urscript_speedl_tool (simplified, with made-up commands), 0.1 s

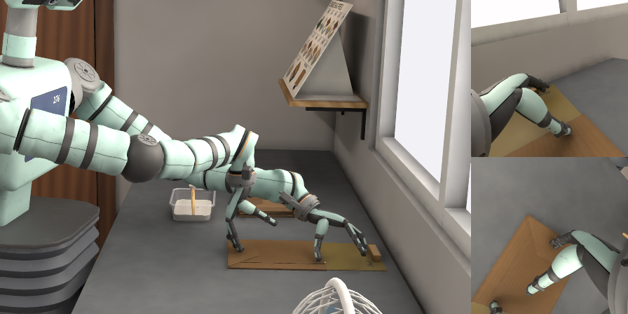R 60 556 1622, 65 74 -16, -72 67 18, 81, tips 13 -11 103, 18 89 104, 3 90 105. L 241 582 1587, 14 80 -59, -98 20 4, 81, tips 14 7 103, 18 -89 104, 3 -90 105. Base. Camera 606, 1 23 97, 100 -3 0

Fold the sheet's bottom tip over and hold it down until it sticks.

right: speedl(in_tool([0.000, 0.000, 0.000, 0.00, 0.00, 0.00]), a=5)
right: rq_move(0)
right: set_thumb([0.000, 0.000, 0.000])
right: set_index([0.000, 0.000, 0.000])
right: set_middle([0.000, 0.000, 0.000])
left: speedl(in_tool([0.000, 0.000, 0.000, 0.00, 0.00, 0.00]), a=5)
left: rq_move(0)
left: set_thumb([0.000, 0.000, 0.000])
left: set_index([0.000, 0.000, 0.000])
left: set_middle([0.000, 0.000, 0.000])
set_base([0.000, 0.000, 0.00])
